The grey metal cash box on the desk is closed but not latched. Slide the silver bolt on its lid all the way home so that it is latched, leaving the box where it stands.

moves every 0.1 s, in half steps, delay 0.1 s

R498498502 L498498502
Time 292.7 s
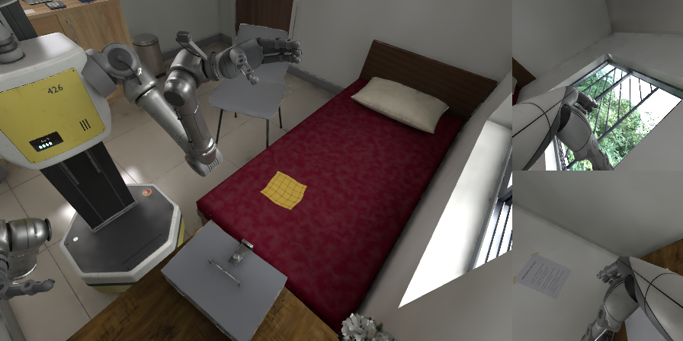C548 R419609267597483480481507402104t509490633i525612635m507613635r489613631e332690319 L513563379561484423426522437103t509510633i525388635m506387635r489387631e463665405

Le514500526
Le539494565
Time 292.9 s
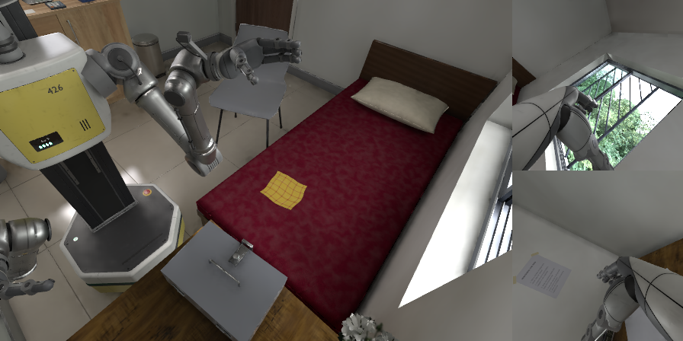C548 R419609267597483480481507402104t509490633i525612635m507613635r489613631e332690319 L513563379561484423426522437103t509510633i525388635m506387635r489387631e463665405

Le553486593
Le558478603
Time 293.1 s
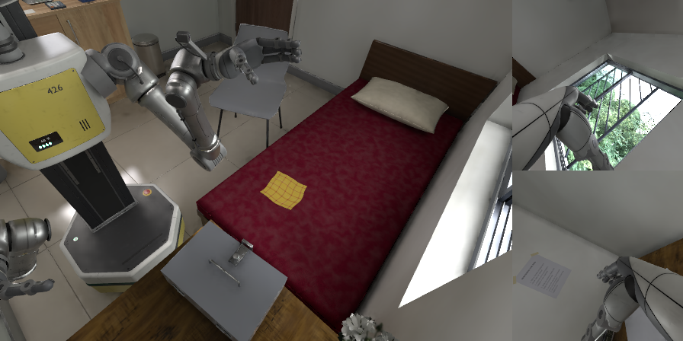C548 R419609267597483480481507402104t509490633i525612635m507613635r489613631e332690319 L513563379562484423426522436103t509510633i525388635m506387635r489387631e467664411

Le556468603
Le552460601
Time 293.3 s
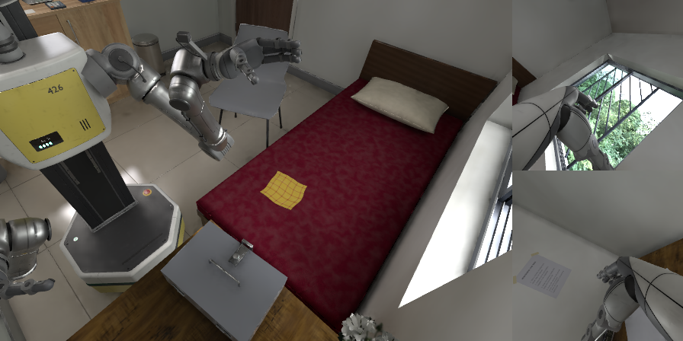C548 R419609267597483480481507402104t509490633i525612635m507613635r489613631e332690319 L513563379562483423426522436103t509510633i525388635m506387635r489387631e472662421

Le548450599
Le544442597
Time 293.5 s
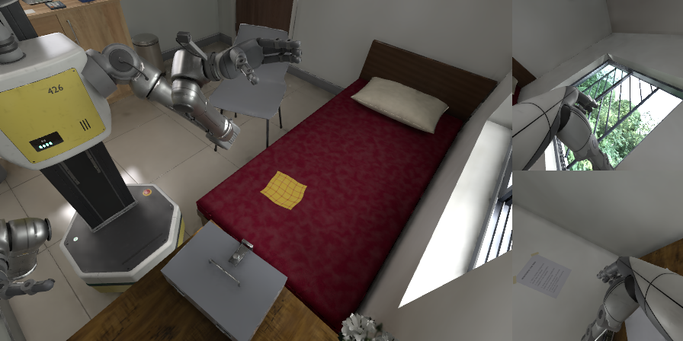C548 R419609267597483480481507402104t509490633i525612635m507613635r489613631e332690319 L513563379562483423426522436103t509510633i525388635m506387635r489387631e478658431

Le538436593
Le533430589
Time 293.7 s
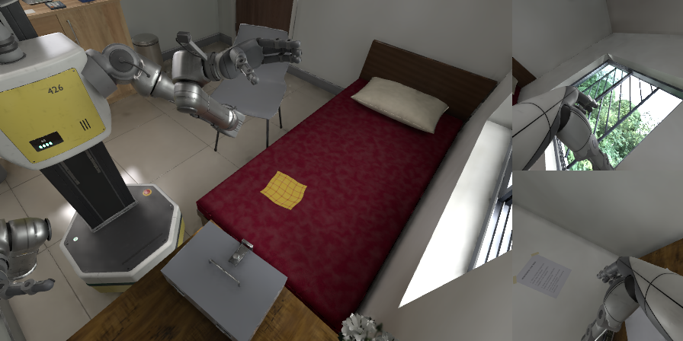C548 R419609267597483480481507402104t509490633i525612635m507613635r489613631e332690319 L513563379562483423426522436103t509510633i525388635m506387635r489387631e482652441

Le529422586
L498500498t500498500i500502500m500502500r500502500e523422574
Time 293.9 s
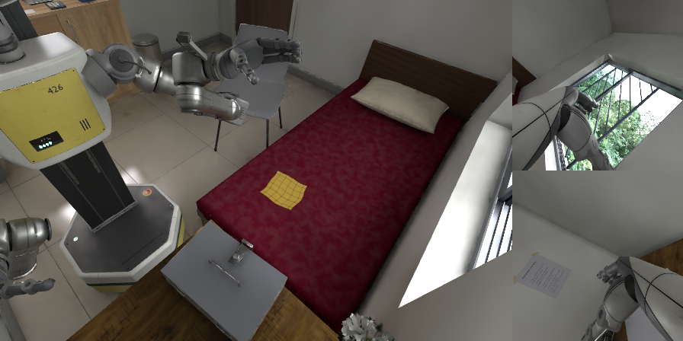C548 R419609267597483480481507402104t509490633i525612635m507613635r489613631e332690319 L514563379562483423426522436103t509510633i525388635m506387635r489387631e486645450

L504510492504500508500t501495501i500505501m500505500r500505500e515448538
L512522482508500516500t501492500i500508500m500508500r500508500e508480498
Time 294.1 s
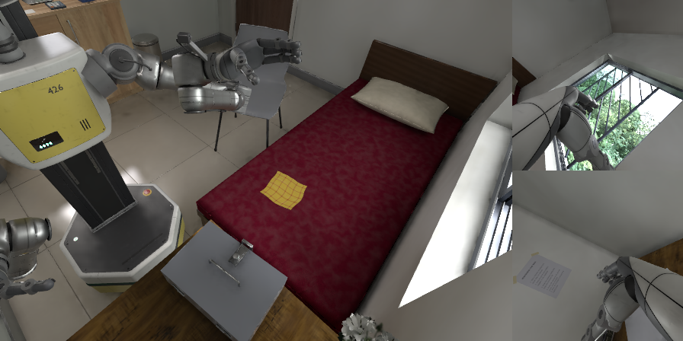C548 R419609267597483480481507402104t509490633i525612635m507613635r489613631e332690319 L514564379562484423426522436103t509508633i525390635m506389635r489388631e489637458

L519538466512500524500t501491500i500509500m500510500r500510500e505500464
L523552454516498530500t502491500i500509500m500510500r500510500e507504448
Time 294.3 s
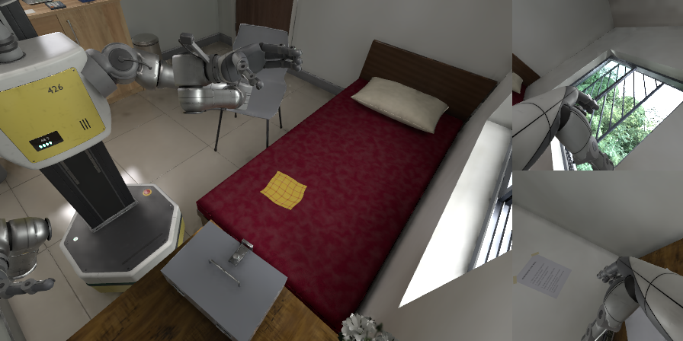C548 R419609267597483480481507402104t509490633i525612635m507613635r489613631e332690319 L516567376563490423425518437092t510503634i525395636m506394635r489394631e489634459

L519558446517498534500t500491501i500504501m500503500r500506500e507502436
L513556444517498534500t500499500i500501500m500501500r500501500e505502430
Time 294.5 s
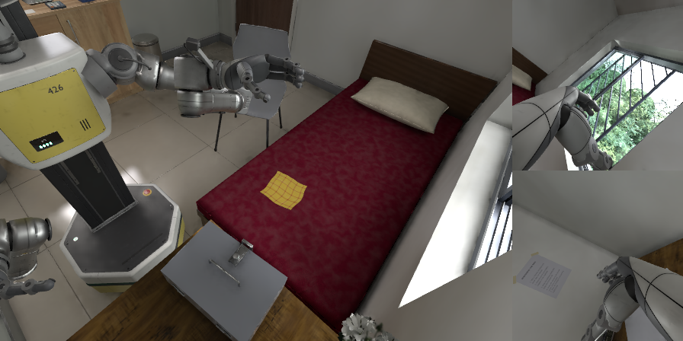C548 R419609267597483480481507402104t509490633i525612635m507613635r489613631e332690319 L519574371564502423424514437080t511497634i525401636m506401635r489400631e490635454

L505556440517498536500t500499500i500499500r500501500e505500424
L501554442517498534500t500489500i500506500m500505500
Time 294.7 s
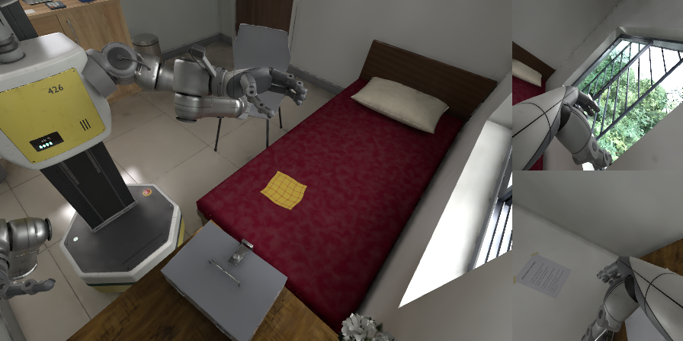C548 R419609267597483480481507402104t509490633i525612635m507613635r489613631e332690319 L520580365563514424423508437078t511495634i525401636m506400635r489401631e491635447

L497542452514498526500t500500499i500500499m500501500
R498498500 L495530466510498520500t499500500i500499500m500501500
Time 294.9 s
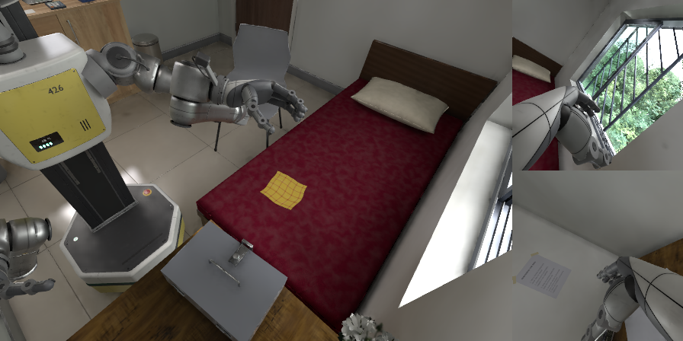C548 R419609267597483480481507402104t509490633i525612635m507613635r489613631e332690319 L520587359562525425423502437070t512490634i525404636m506403635r489402631e491635440

L492520474508500516500t499506500i500499500e499494466
L483508460506506510500i500501500e528414520
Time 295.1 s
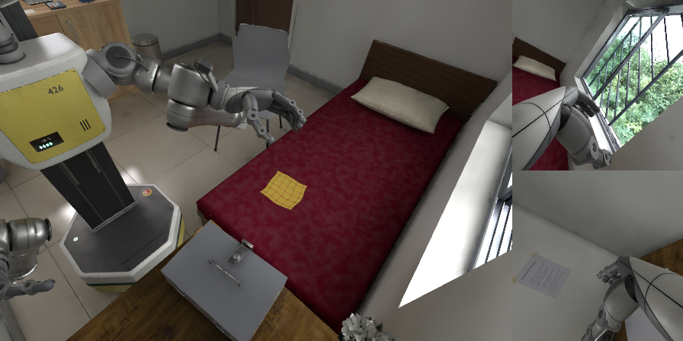C548 R419609267597483480481507402104t509490633i525612635m507613635r489613631e332690319 L520590356560532427423499436075t511493634i525401636m506402635r489402631e491635434

L489522466508500514500e547336571
L496542472512494526500e535346545
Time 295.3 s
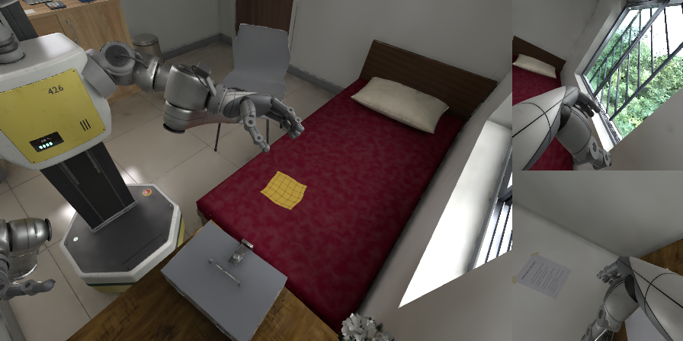C548 R419609266597483480481507402104t509490633i525612635m507613635r489613631e332690319 L518591351558535426422498438076t511495634i525403636m506402635r489402631e493629434

L491556464517494536500e514394494
Re500500500 L481556444517498538500e505426462
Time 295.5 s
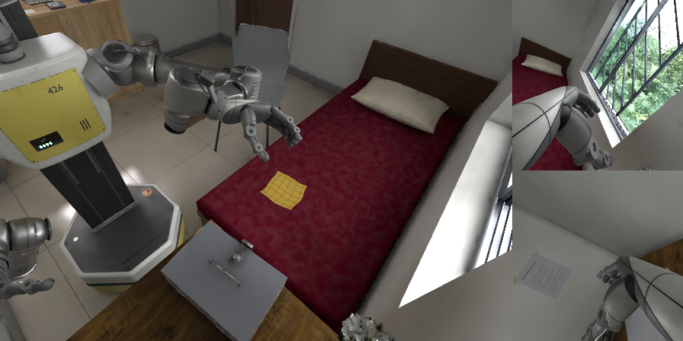C548 R419609267596483480481507402104t509490633i525612635m507613635r489613631e332690319 L518597348556544430425493435076t511496634i525403635m506402635r489402631e497612440

L477554440517498536500e501442450
L473556442519500536500e499460440
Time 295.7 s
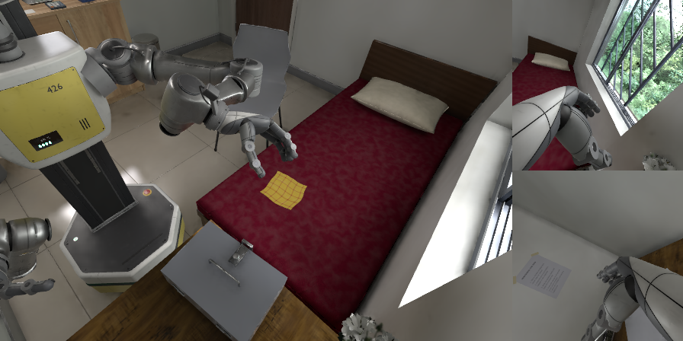C548 R419610267597483480481507402104t509490633i525612635m507613635r489613631e331690319 L516604342551555433427487433077t511496634i525403635m506402635r489402631e497604436

L471554444519500536500e495474436
Re498500500 L471556446517500536500e491490436
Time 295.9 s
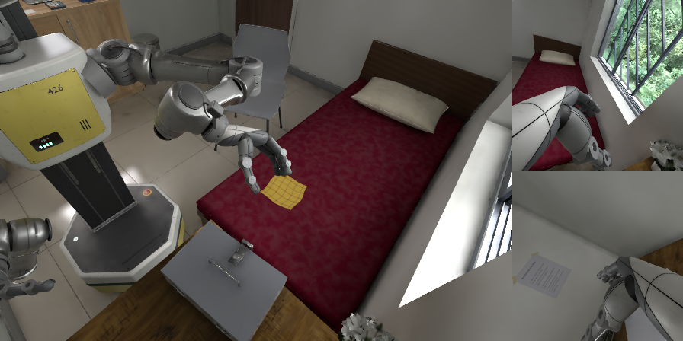C548 R419609267597483480481507402104t509490633i525612635m507613635r489613631e332690319 L513610336544565438429482432077t511496634i525403635m506402635r489402631e497600430

L471558448517500536500e489502436
L469560450517500536500e487508436
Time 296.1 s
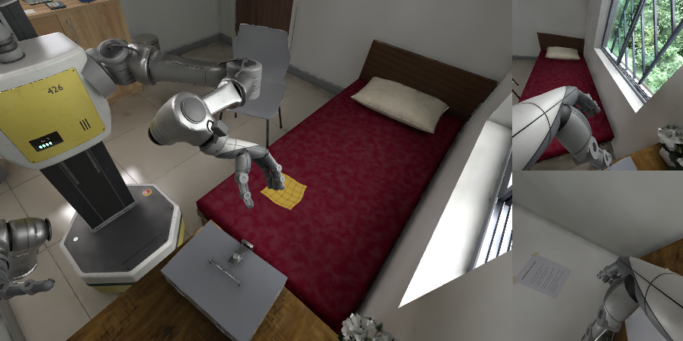C548 R419609267596483480481507402104t509490633i525612635m507613635r489613631e332690319 L510617331535573442432477430077t511496634i525403635m506402635r489402631e496599424

L467562453517498534500e485508436
Re502502498 L465564457517496534500e481512438
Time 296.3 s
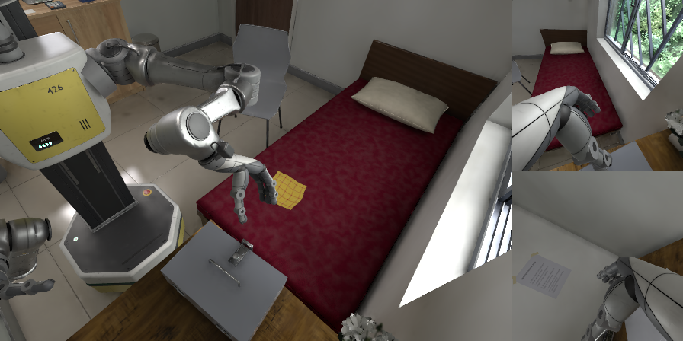C548 R419610267597483480481507402104t509490633i525612635m507613635r489613631e332690319 L507624326525581447435473429077t511496634i525403635m506402635r489402631e495599418

L465562461517498534500e481512440
L469556466512498530500e483504452
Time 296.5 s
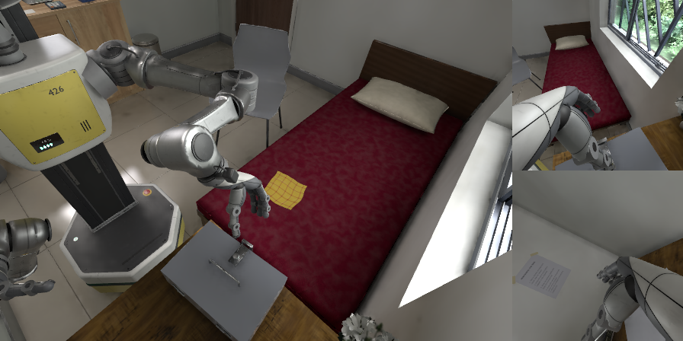C548 R419609266596483480481507402104t509490633i525612635m507613635r489613631e332691318 L503631321516586452440470426077t511496634i525403635m506402635r489402631e493601411

L476552474510498524500e487490466
L482538484508498518500e492476478
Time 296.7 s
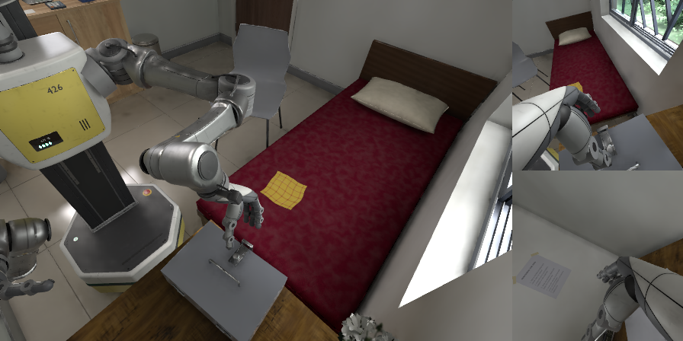C548 R419609266597483480481507402104t509490633i525612635m507613635r489613631e332690319 L499637318507590456444467424077t511496634i525403635m506402635r489402631e491601406

L488524490506500514500e494474486
L494508496
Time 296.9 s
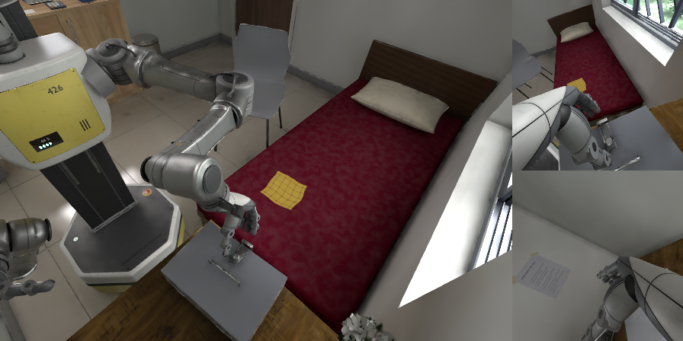C548 R419610266597483480481507402104t509490633i525612635m507613635r489613631e332690319 L498641316502591459446466423077t511496634i525403635m506402635r489402631e491599404

L498502500
hold
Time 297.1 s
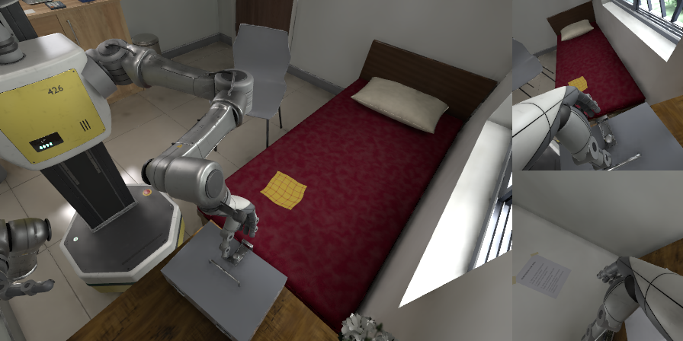C548 R419609266597483480481507402104t509490633i525612635m507613635r489613631e332690319 L497642316500592460447466423077t511496634i525403635m506402635r489402631e490597403

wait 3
L498496504
hold
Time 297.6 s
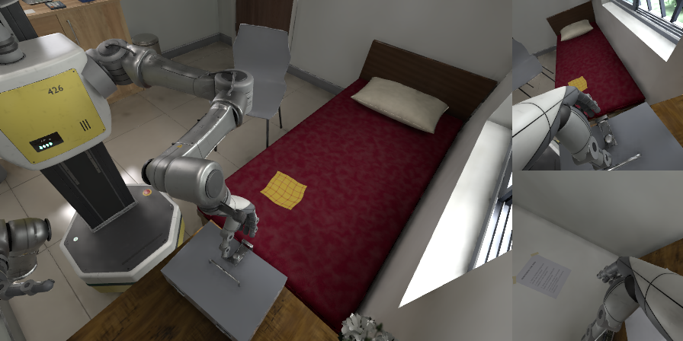C548 R419609266597483480481507402104t509490633i525612635m507613635r489613631e332690319 L497642316500592460447466423077t511496634i525403635m506402635r489402631e490597403

hold
L498498502
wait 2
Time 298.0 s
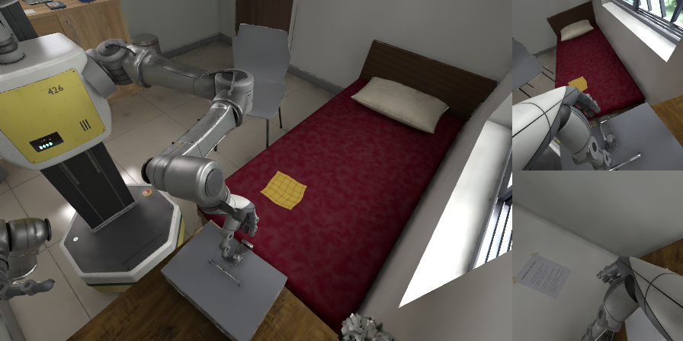C548 R419609266597483480481507402104t509490633i525612635m507613635r489613631e332690319 L497642316500592460447466423077t511496634i525403635m506402635r489402631e490597403

L504504498e498492496
L514516494500500502500e496484490
Re498498502 L514528494e496494492
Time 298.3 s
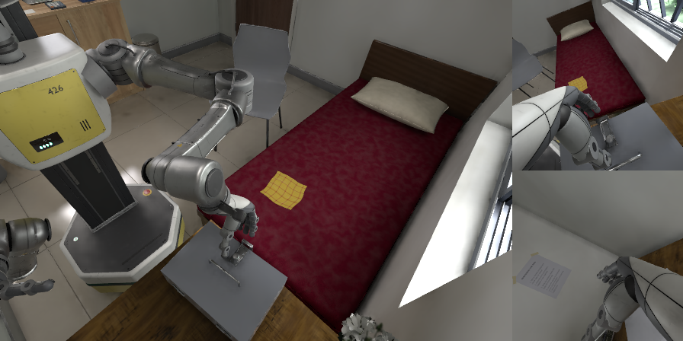C548 R419609267597483480481507402104t509490633i525612635m507613635r489613631e332690319 L497642316500592460447466423077t511496634i525403635m506402635r489402631e490596403

L506538498t500501500
L500540502t500498500i500501500m500502500r500502500
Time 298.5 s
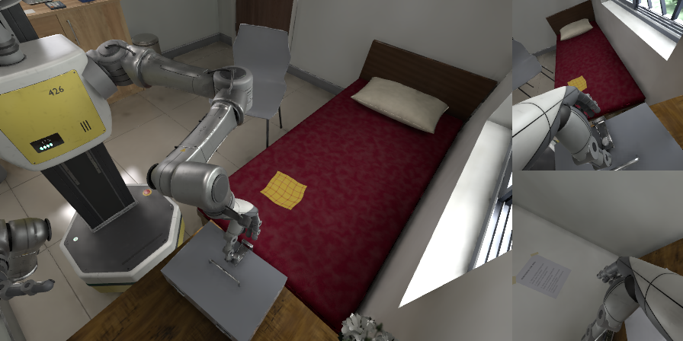C548 R419610266597483480481507402104t509490633i525612635m507613635r489613631e332691318 L499645315499592460447466422077t511496634i525403635m506402635r489402631e490595403

L498536502t500496500i500503500r500504500
L500524502498500502500t500500499i500502500r500502500
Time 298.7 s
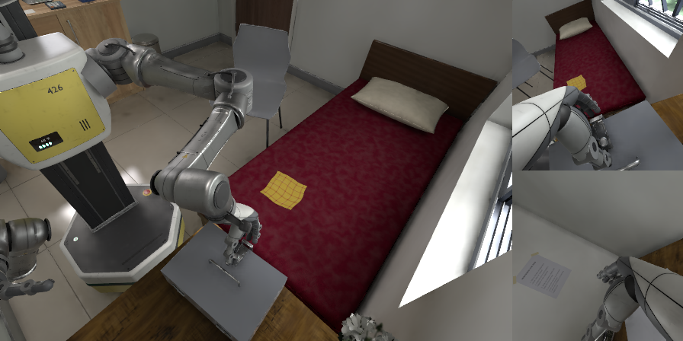C548 R419609267597483480481507402104t509490633i525612635m507613635r489613631e332690319 L499650315499592460447466423076t511496634i525403635m506403635r489402631e490597403

L498514502496500502500t500498500i500503500m500503500r500502500
L498508504494502502500t501496500i500504500m500505500r500504500
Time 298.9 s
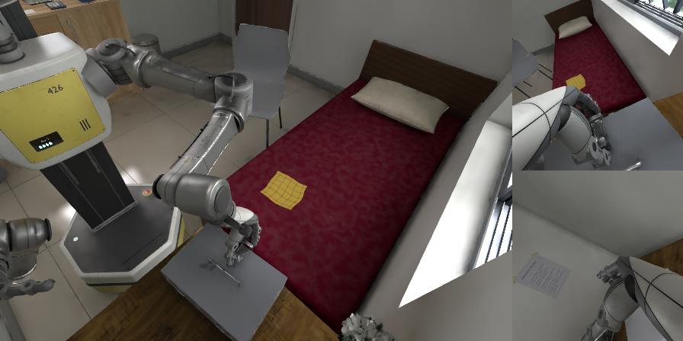C548 R419609266597483480481507402104t509490633i525612635m507613635r489613631e332690319 L499653315499591460447465423072t511493634i525405635m506404635r489405631e490599403

L498502504494502504500t500492500i500505500m500502500r500506500
L500498504494500504500t501483499i500509500m500504500
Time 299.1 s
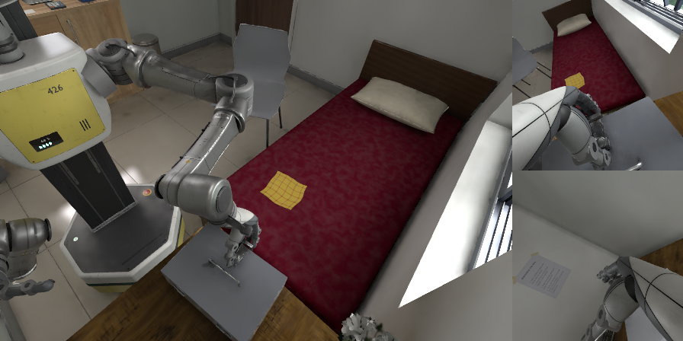C548 R419609266597483480481507402104t509490633i525612635m507613635r489613631e332690319 L499654315498591458447463424069t512492634i525407635m506406635r489406631e491600404

L500498502494500504500t500499500i500502500r500501500
L502498504494500504500t500502500m500505500r500503500
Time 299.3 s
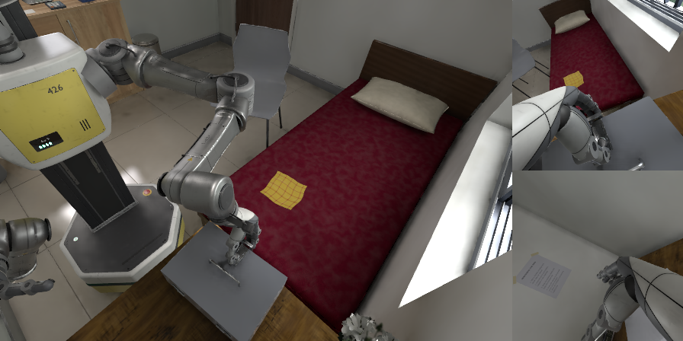C548 R419609267597483480481507402104t509490633i525612635m507613635r489613631e332690319 L499654315496590456447461425062t512487634i525411635m506408635r489410631e491600405

L502498506494500504500t500490500i500506500m500503500r500505500
L502500506494502504500t502474496i499514498m500505499
